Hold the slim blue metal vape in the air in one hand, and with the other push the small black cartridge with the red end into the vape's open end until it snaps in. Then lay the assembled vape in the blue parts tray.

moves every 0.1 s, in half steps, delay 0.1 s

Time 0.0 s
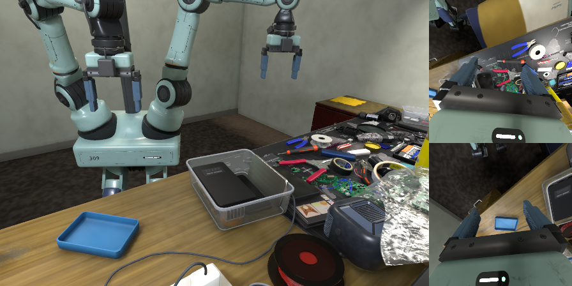C524 R440549414500600500600500508094e381488461 L553540482500600500600500508094e481481505

hold
R506502502500498500500 L501502498500498500500
R517506504500494500495 L507508495498494499495
R536512510497486500500 L515516492496488499500
R559518517496478499494 L526526485493480499495
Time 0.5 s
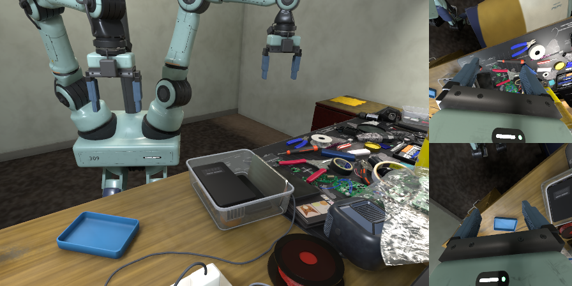C524 R441549414500600500600500510089e382488461 L553541482500600500600500510089e482481505

R583526524494470500500 L537536482490470496500
R603532531494464500494 L545544476488462495495
R617538536493458499500 L549550474487458494500
R623540538493456499495 L553552472485458495495
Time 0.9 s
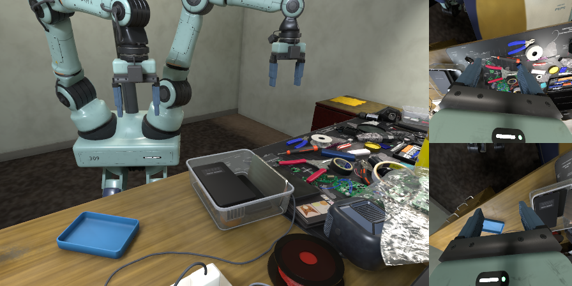C524 R454554418500600497596501526077e389490459 L559546478503600494596499526079e485482502

R625540539493454499500 L555552471485456495500
R625540539493454499494 L556552472487456494495
R625540539494454498500 L555554471488456492500
R625540539493456496494 L553554472488456492495
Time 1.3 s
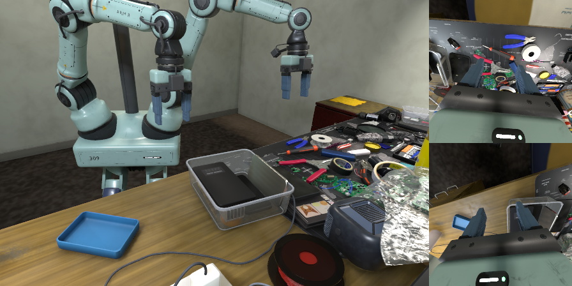C524 R475560424501600493586502550066e403495458 L568555474508599488587499549069e491484499

R625540539493456496500 L555552473488456490500
R626540538493456496495 L556552475488456490496
R626540538494454495500 L556552475489456488500
R626540538494454495494 L555552473489456488495
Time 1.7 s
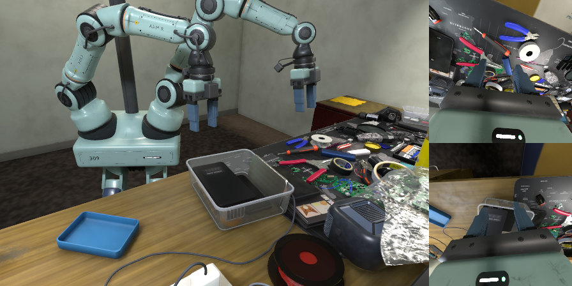C524 R495567431505599491571503570055e419503458 L577564469516597484572499569060e496487495

R622544537494456495500 L555554473489458488500
R616548537494458495500 L555558473491460489500
R604558532494462495500 L554566475492464491500
R591568529495466496494 L554572475492466491493
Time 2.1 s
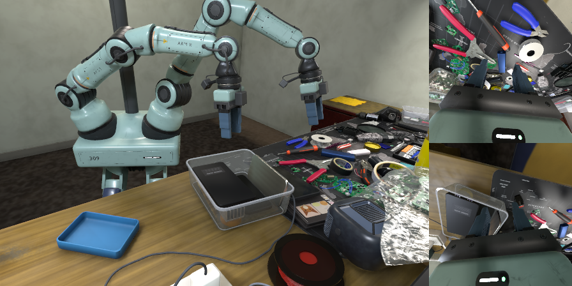C524 R515574437510599489552504586049e435517462 L586573465526595484553500584055e502490491

R573574523497472497500 L549576477494472492500
R557574517497478497500 L545574478497478492500
R540562511497484497500 L536562483498484493500
R528552508498488499500 L526546488498488496500
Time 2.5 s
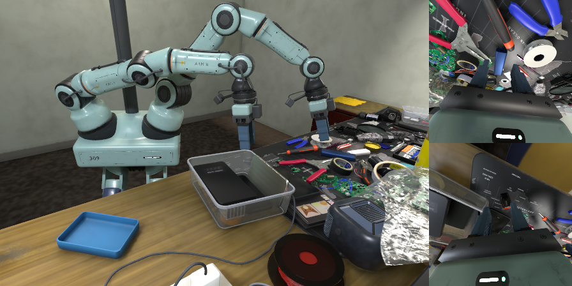C524 R527584440514598488538505592043e447534467 L594585461532594486540500592048e509496486

R519552509 L517532493
hold
L507510498
hold
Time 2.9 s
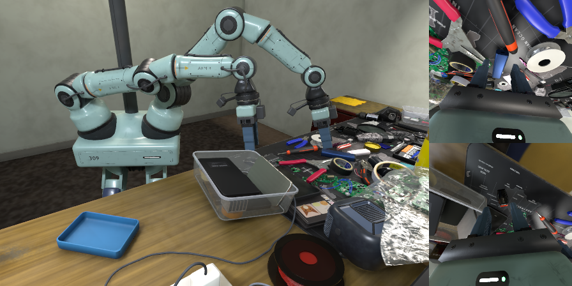C524 R530585441516598485535509593043e450540471 L596590461534593487536500593048e512500483

R499544504510498504500
hold
hold
hold
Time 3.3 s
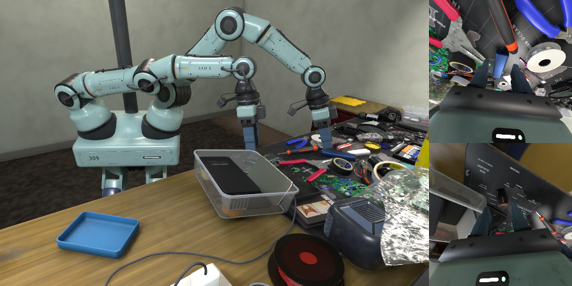C524 R530585441516597485534509594043e450540471 L596590460534593487536500593048e512500483

hold
hold
L505502497
R496544505 L507504495
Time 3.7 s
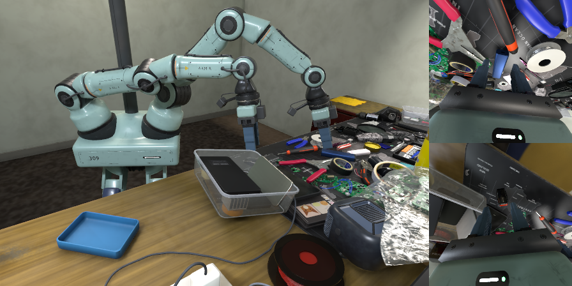C524 R530585441517597485534509594043e450540471 L596590460534593487536500593048e512500483

hold
hold
L504504498
hold
hold
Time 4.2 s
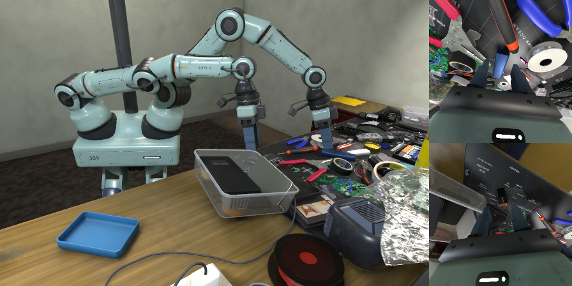C524 R530585441517597485534509594043e450539471 L597590460534593487536500593048e513500483

hold
R495542503
R492540503
R489538501
R486536501
R486536501
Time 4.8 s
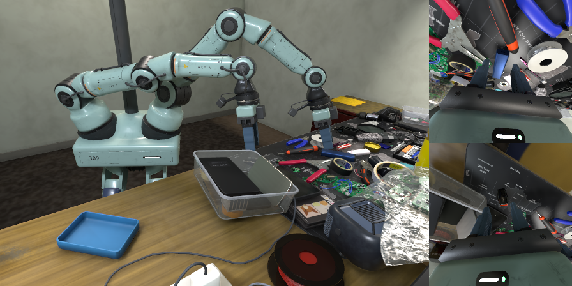C524 R529585440517597485534508594043e449537470 L597590460534593487536500593048e513500483

R489534501
R489532501
R490532502
R490528499
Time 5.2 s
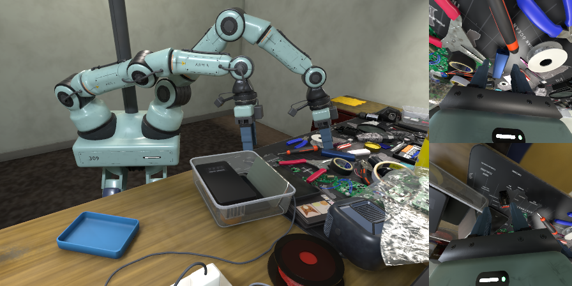C524 R528585440516598486534508594043e447534468 L597590460534593487536500593048e513500483

R487524499
R486522498
R486514498
R486504498
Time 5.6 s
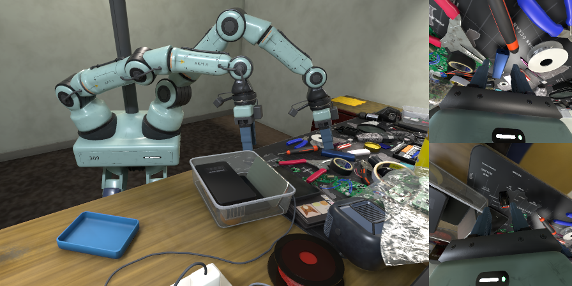C524 R527584440517598487533507594043e445531467 L597590460534593487536500593048e513500483

R489492498
R494482498
R503478500
R509478502
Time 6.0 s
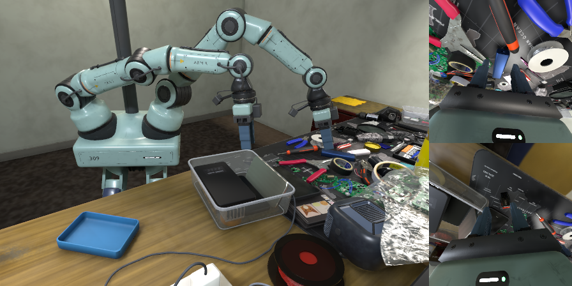C524 R526583440515598489533506594043e446532467 L597590460534593487536500593048e513500483

R508486507
hold
L500500500
hold
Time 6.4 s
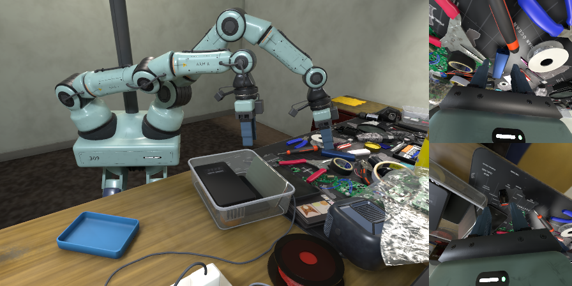C524 R527580441515598489534505594043e449539470 L597590460534593487536500593048e513500483

hold
hold
R503500500498500499497e495488496
R506500500497500495497
R506498500495500490497 L500502500
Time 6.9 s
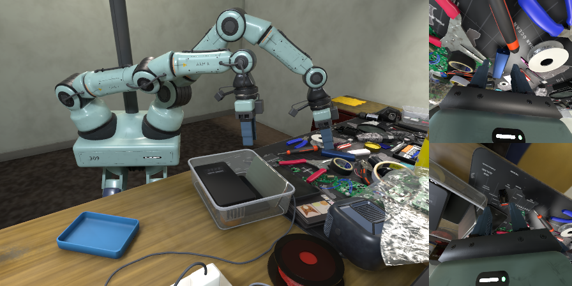C524 R528580441515598489534505594040e449539470 L597590460534593487536500593048e513500483

R506498502493500486500
R505500504492500485497 L499502502500500500497
R505500507492498485500 L499502502
R506504505493498486500 L499504502
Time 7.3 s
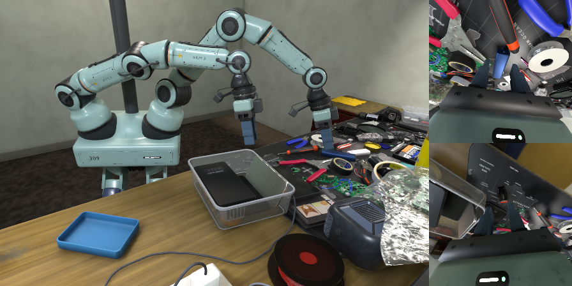C524 R529580441522597485534507594034e444527467 L597590460534593487536500593045e513500483

R503508503
R502512501
R500512500 L497502500
R500514500 L497502500501500498497
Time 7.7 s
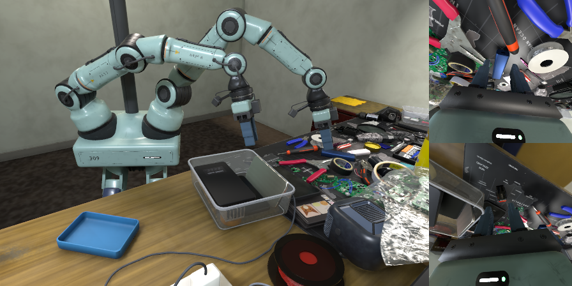C524 R529582441526595483534507594034e440522465 L597591460534593487536500593045e513500483

R500514500 L497502500
R500516500
R500516500 L499504502
R500516500
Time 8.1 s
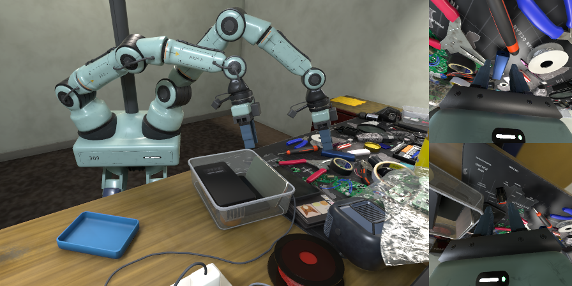C524 R529584441527595483534507594034e440522465 L596591460535593487536500593042e513500483

R500516500
R500514500 L499502502500500500497
R500514500
R500514500 L499502502
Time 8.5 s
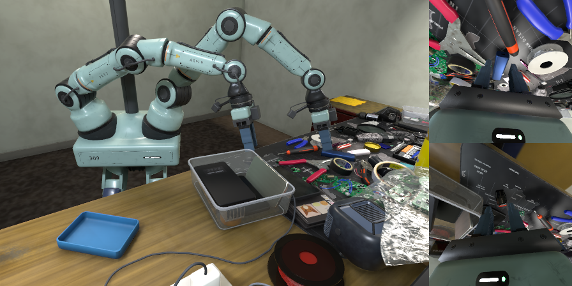C524 R529586441526595483534507594034e440523465 L596592460535593487536500593039e513500483

R500516500 L500502500
R500516500
R500516500 L500504500
R500514500 L497504500500502500497
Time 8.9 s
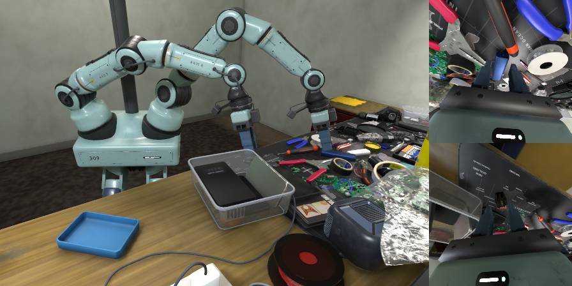C524 R529589441526595483534507594034e440523465 L596592460535593487536500593039e513500483

R500514500
R500514500
R500516500 L500504500
R500516500 L500506500
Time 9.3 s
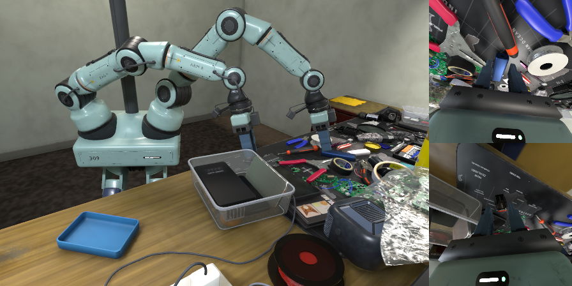C524 R529591441527595483534507594034e441524464 L596592460534593487537500593036e513500483

R500516500 L500512500
R500514500 L500514500
R500514500 L500516500
R500514500 L500516500
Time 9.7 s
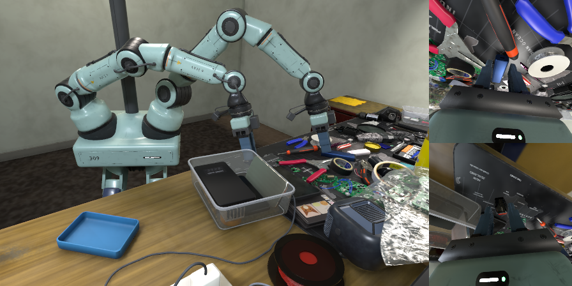C524 R529594442527595483534507594034e441524464 L596594460535593487537500593036e513500483

R500516500 L500516500
R500514500 L500514500
R501514498 L503514500
R503514497 L504512498
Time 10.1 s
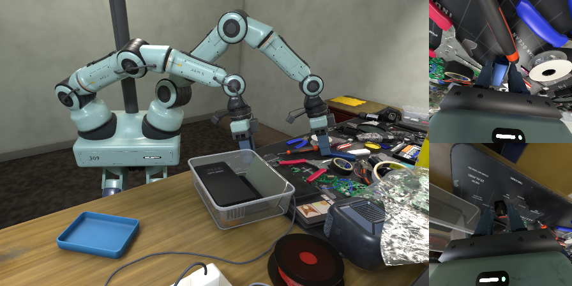C524 R529596441526595483534507594034e441525464 L596597460534593487537500593036e514501482

R505514497 L507512498
R505512497 L508512499
R507512498 L508512499
R507512498 L510512498
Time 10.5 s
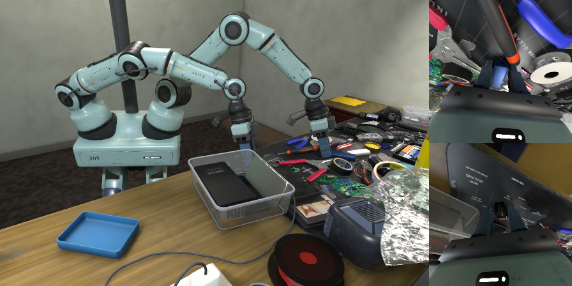C524 R530598441527595483534507594034e442527464 L597598460534593487537500593036e515503482

R500498500 L500500500
hold
hold
hold
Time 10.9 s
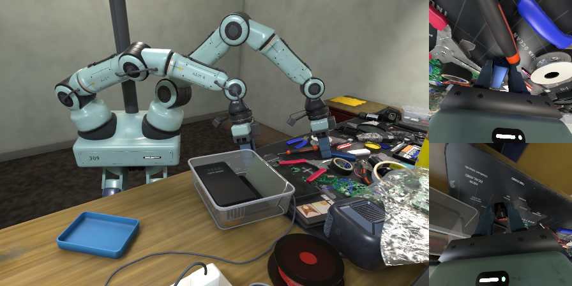C524 R530598441526595484534507594034e442527464 L597599460534593487537500593036e516503482

hold
hold
R500498500 L500498500
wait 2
L500498500
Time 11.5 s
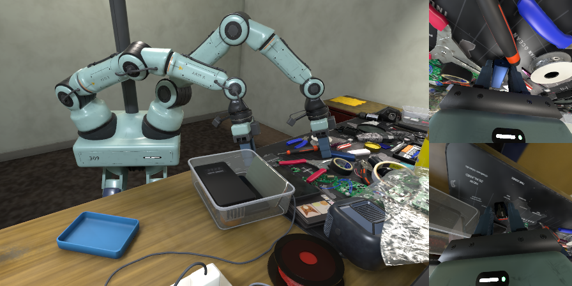C524 R530598441527595483534507594034e442527464 L597598460534593487537500593036e515503482

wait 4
L499498502
L497498503
hold
hold
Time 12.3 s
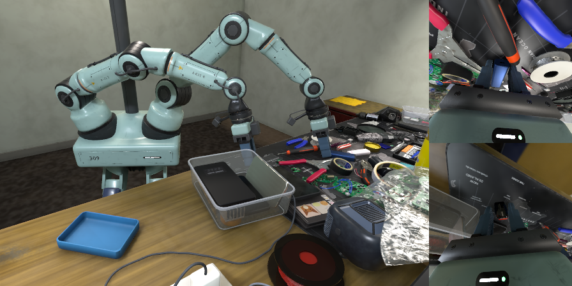C524 R530598441526595483534507594034e442527464 L597598460534593487537500593036e515503482

hold
R500498500498500499466 L500500500500500500464
hold
hold
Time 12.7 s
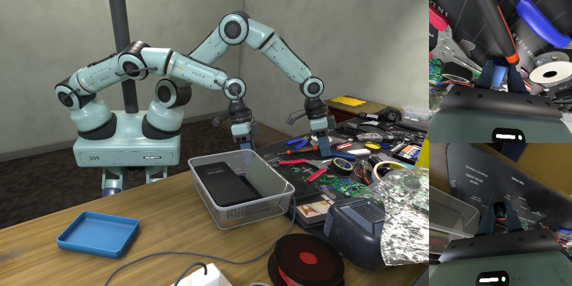C524 R530598441527595483534507594026e442527464 L597598460534593487537500593029e515502482

hold
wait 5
R500498500 L500494500
R500494500 L500486500
R500484500 L500466500500502500500
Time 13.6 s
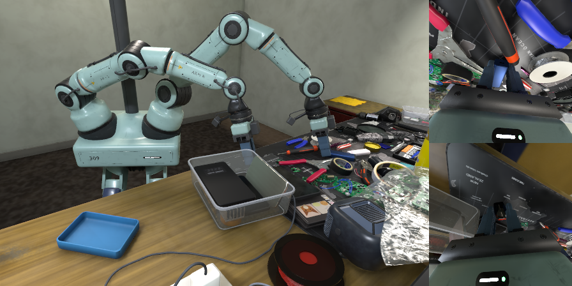C524 R530598441527595483534507594026e442526464 L596598460534593487537500593029e515502482

R499474502 L498448499500506500500
R500462503 L495428496500514500500
R500450503 L489418491500522500500
R500438503 L478420483500530500500
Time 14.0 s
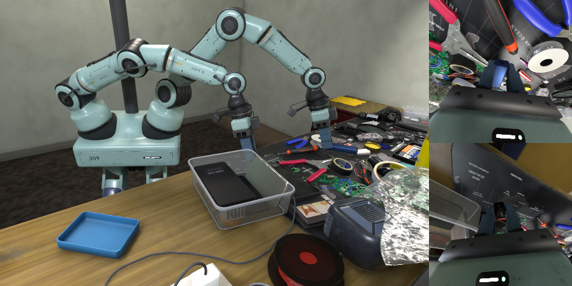C524 R530593441527595483534507594026e441525464 L596589460534593485541500591029e513500484

R499428502 L463432476500536500500
R493424499 L445448466500540500500
R490424496502498501500 L432462457499544502500
R481430489502496501500 L423470452499546502500
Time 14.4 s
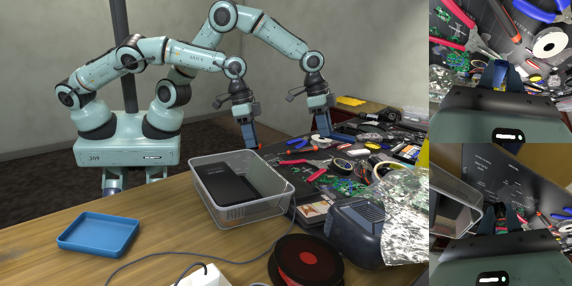C524 R529580441527595483534507594026e440521466 L588578455529593478561500579029e505493488

R475438481502492501500 L419474450500548500500
R462450467500488500500 L417476449500548500500
R453460457501484498500 L417476449500548500500
R445472447501480498500 L417478449500546500500
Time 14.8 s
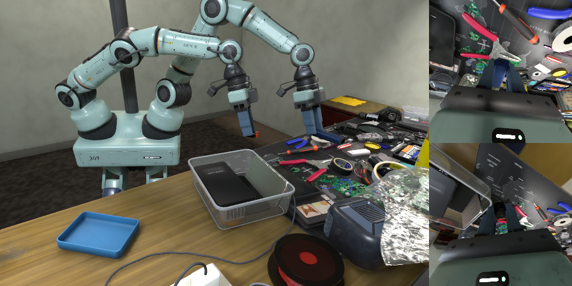C524 R525572438527595485529507595026e437518464 L577574448523593472578500563029e500490491

R441480443503478500500 L417480449499546502500
R436488442503476500500 L416484451500546500500
R433492440503474500500 L416486451500548500500
R432494438503474500500 L413490451500548500500
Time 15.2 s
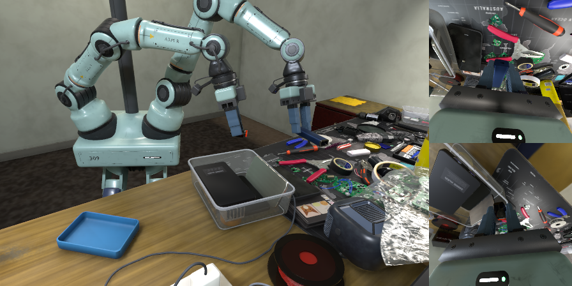C524 R515569429530595489517506598026e427512457 L563571440515593466591500541029e495487494

R430496437502474501500 L414490449499548502500
R432496438502474501500 L414492452499546502500
R432496438502472501500 L414492452500546500500
R432496438503472500500 L414492452500546500500
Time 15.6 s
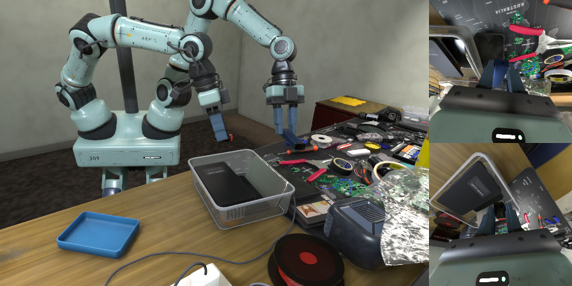C524 R504568419531595495502505600026e417509449 L549569432505593463599500515029e492485495

R430496437503472500500 L413492451500548500500
R430496437503474500500 L414492452499548502500
R432496438502474501500 L414492452499548502500
R432494438500474500500 L416492454500546500500
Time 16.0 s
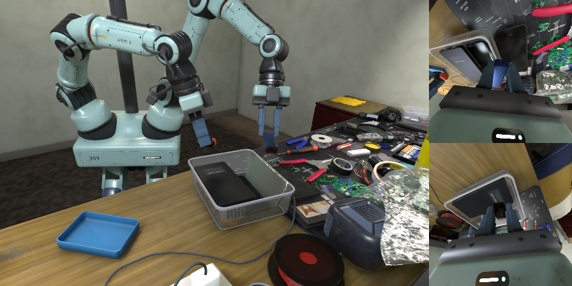C524 R493567408531595501486503599026e409510442 L535568424495593463599500488029e491485496

R430494437500472500500 L414492452500546500500
R430496437502472501500 L414492452500546500500
R430496437502472501500 L414492452500546500500
R432498438503474500500 L415494455500548500500
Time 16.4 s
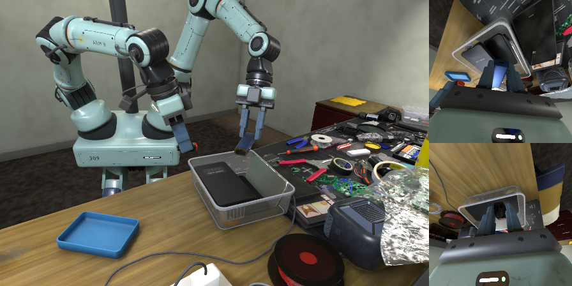C524 R482566398530595506471503596026e403512437 L521567416486593466593500463029e491485495

R432496438503474500500 L415494455499548502500
R433496440502474501500 L415492455499548502500
R436496442502474501500 L416492454499546502500
R447496451502476501500 L417492455500544500500
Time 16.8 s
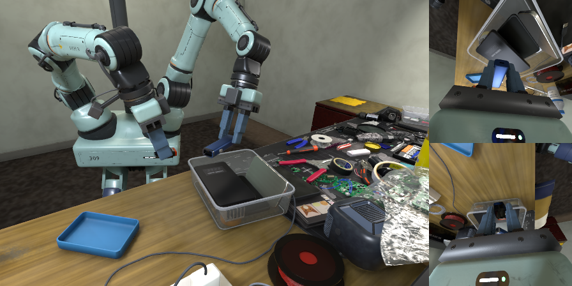C524 R471566388529595512457502590026e400517433 L507566409477593471579500439029e492486491

R456496462502478501500 L420492457500542500500
R471496472502482501500 L431492464500536500500
R482496481502486501500 L441492467499530502500
R492496491500490500500 L459494475499520502500
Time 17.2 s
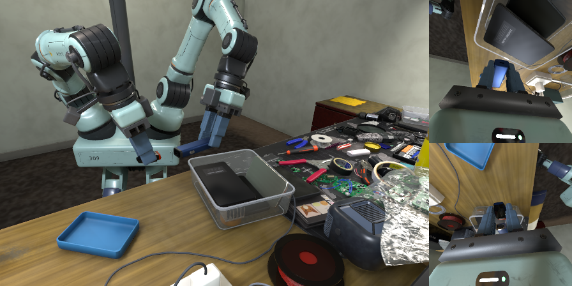C524 R464565382527595516447501585026e401522430 L495565402471593477563500423029e494488486

R498498499500494500500 L473496482500512500500
R503498503500496500500 L485498490500506500500
L493498496
R502500501
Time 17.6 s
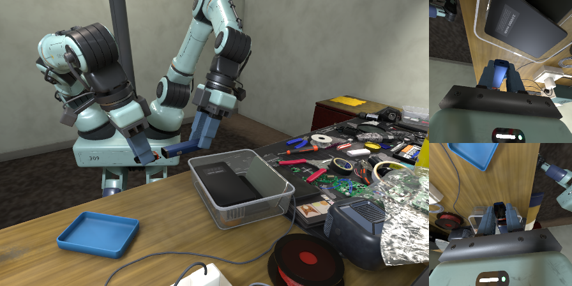C524 R463564381526595517443500582026e404525429 L490564399470593479557500418029e495489482

R500500500
hold
L500500500
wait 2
R506498500
R508496499500500503500
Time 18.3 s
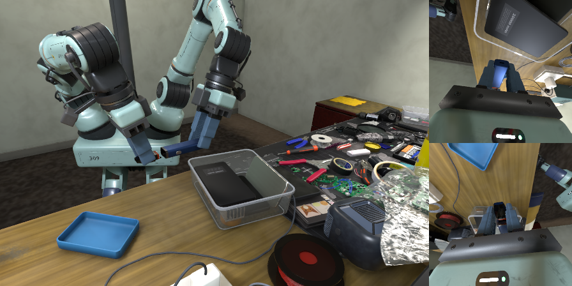C524 R463564381526595517443500582026e404525430 L490564399469593479557500418029e495489482

R513498503
R515500507
R515500507
R512500508
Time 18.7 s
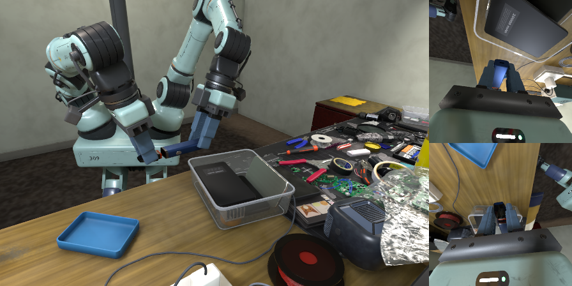C524 R465564382525595517443500582026e409527430 L490564399469593479557500418029e495489482

R512500508
R512500508
R513500509500498497500
R518498513501498496500
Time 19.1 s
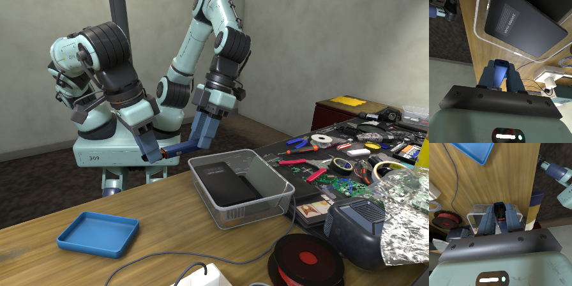C524 R467564383524595517443499582026e410528431 L490564399470593479557500418029e495489482

R521498516 L496498499497502503500
R525498519504500495500
R530498521505500494500 L493500496
R533498523 L490500494496500505500
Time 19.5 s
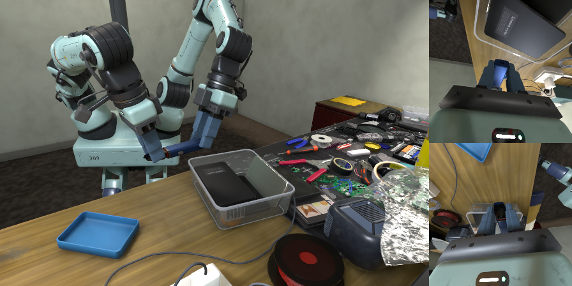C524 R468564384525595517443500582026e409527431 L491564400470593479557500418029e495489482

R537498527505498491500
R540498530
R542498531506496490500 L479498490495502506500
R543496532 L476498487
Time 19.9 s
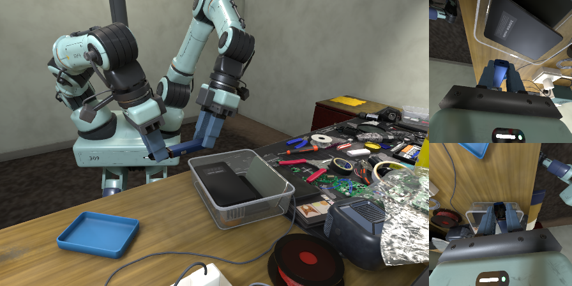C524 R470564385525595516444500583026e409526431 L493564400470593479557500418029e495489483

R542496534509496489500 L473498485495502509500
R542496534
hold
hold
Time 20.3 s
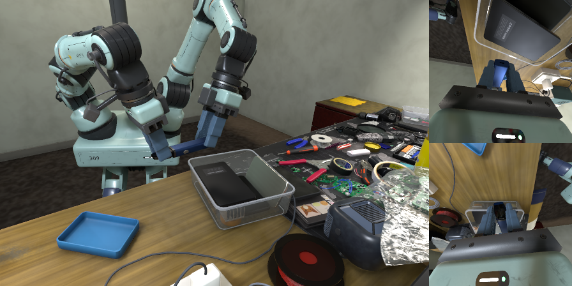C524 R471564385525595516445500584026e410526432 L494564401470593479558500418029e495489483

hold
hold
hold
hold
